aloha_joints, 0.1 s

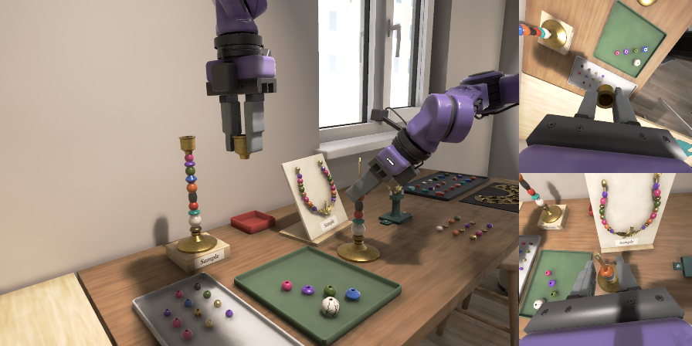R joints 84 25 83 120 -111 -105 -52, 489 0 139, 70 5 -71, 7 -100 0, 38. L joints 148 21 18 87 -6 -82 137, 551 263 268, 0 0 -100, -99 -12 0, 30. Torso joints 759. Base. Camera 192 621 332, 66 -72 -22, -74 -67 -5
[2.585, 0.374, 0.323, 1.514, -0.109, -1.425, 2.394, 0.32, 1.470, 0.444, 1.450, 2.090, -1.939, -1.836, -0.912, 0.40, 0.759, 0.000, 0.000, 0.000]

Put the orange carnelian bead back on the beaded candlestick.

[2.586, 0.374, 0.323, 1.514, -0.109, -1.426, 2.395, 0.00, 1.471, 0.444, 1.450, 2.093, -1.937, -1.839, -0.908, 0.40, 0.759, 0.000, 0.000, 0.000]
